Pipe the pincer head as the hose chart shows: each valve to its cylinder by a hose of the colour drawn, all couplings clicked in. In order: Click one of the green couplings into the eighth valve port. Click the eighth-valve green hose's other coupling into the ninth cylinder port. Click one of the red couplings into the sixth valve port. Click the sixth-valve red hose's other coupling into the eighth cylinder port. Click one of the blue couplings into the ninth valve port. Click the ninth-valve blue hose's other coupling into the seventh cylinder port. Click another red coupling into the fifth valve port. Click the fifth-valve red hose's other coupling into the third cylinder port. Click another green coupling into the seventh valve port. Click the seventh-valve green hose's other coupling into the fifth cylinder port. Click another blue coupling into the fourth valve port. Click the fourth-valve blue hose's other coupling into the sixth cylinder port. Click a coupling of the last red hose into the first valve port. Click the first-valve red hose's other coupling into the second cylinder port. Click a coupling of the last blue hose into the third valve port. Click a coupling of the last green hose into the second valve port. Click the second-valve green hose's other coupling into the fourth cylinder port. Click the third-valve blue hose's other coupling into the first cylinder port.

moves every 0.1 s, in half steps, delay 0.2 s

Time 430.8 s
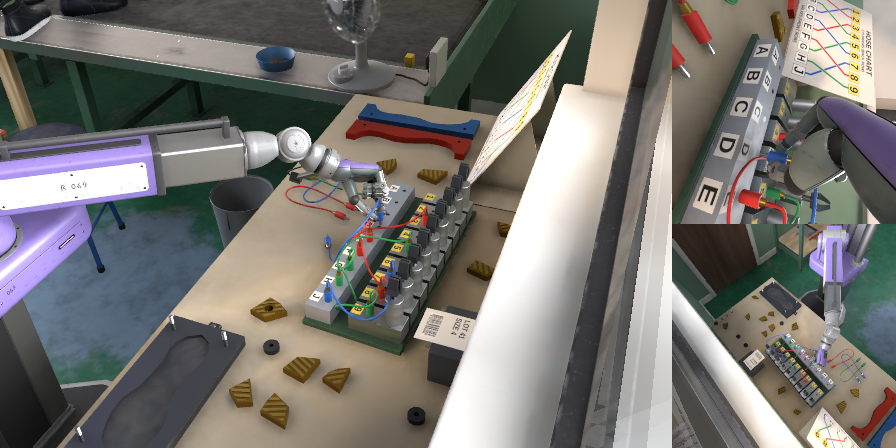C538 R510722545547569444578498563000t516533622i516558621m507533573r492530566l483531559e442682545

R500504498
R500502498
R498502499
hold
R498502499t500510497i501492498r500500498
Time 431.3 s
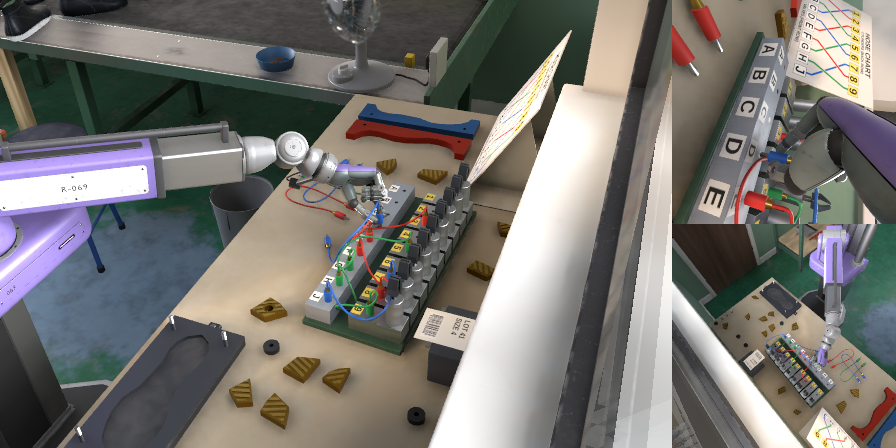C538 R510723545548567443578497563000t516534622i516558621m507533573r492530566l483531559e442684546

Rt501512496i502490497m500500499r500500497l501500500
Rt501513495i502488496m500500498l501500499
Rt502514495i502487496
Rt502516494i502485495m500500498
R500498498i503484495
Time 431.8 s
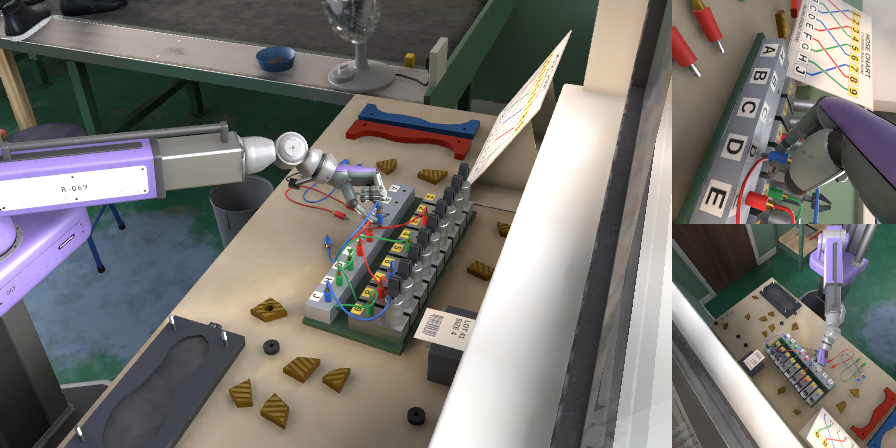C538 R510723545548567443578497563000t515534622i516558621m507533571r492529565l483531557e442685546

R500494500
R498492500
R496492501t502512495i501491497m500500499r500500498
R496496499t502509497i500495499
R496500499i499496499m500500501r499500499l501500501
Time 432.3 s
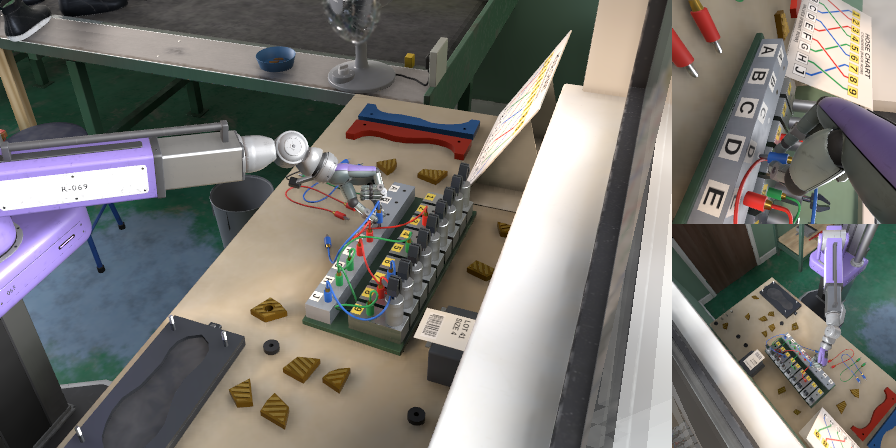C538 R510722546548567443578497563000t515533622i518556621m507533570r492529565l483531557e442684546

Rm500500502l501500502
R498502500m500500503r499500500
hold
R500502498
hold
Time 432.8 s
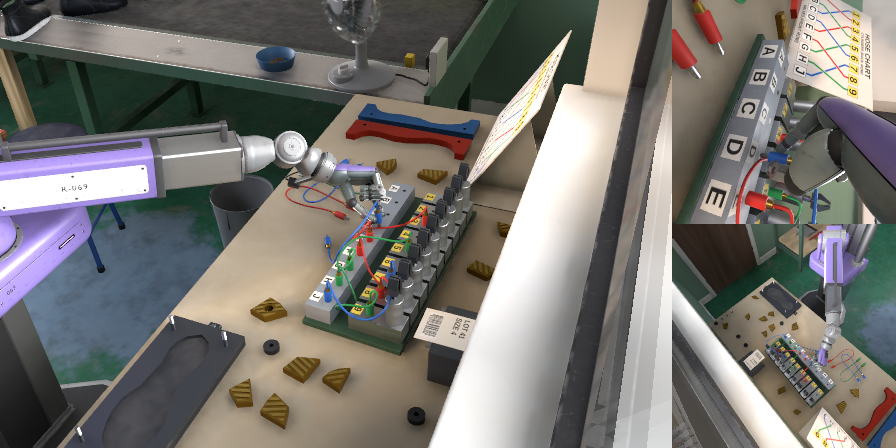C538 R509723546548567443578497563000t516533622i516558621m507533572r492529565l483531558e441684546

R498500499
hold
hold
hold
hold
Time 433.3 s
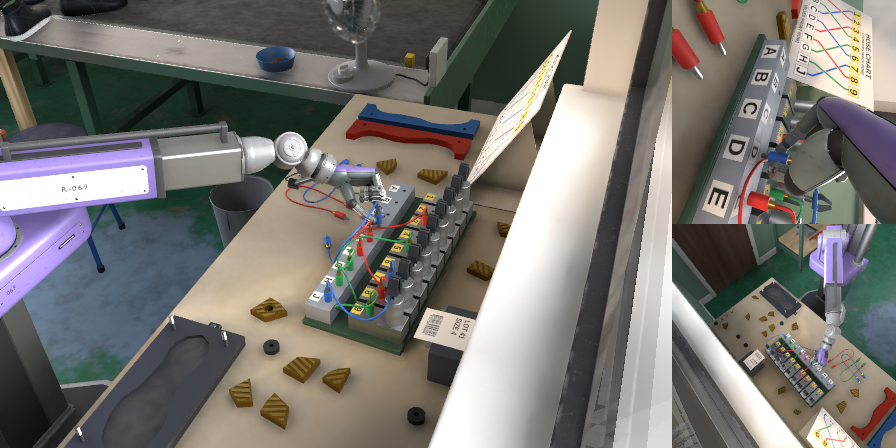C538 R509724546548567443578497563000t516533622i516558621m507533573r492529566l483531558e441685546

hold
R500500498
R500502498
R500504498
R500504498
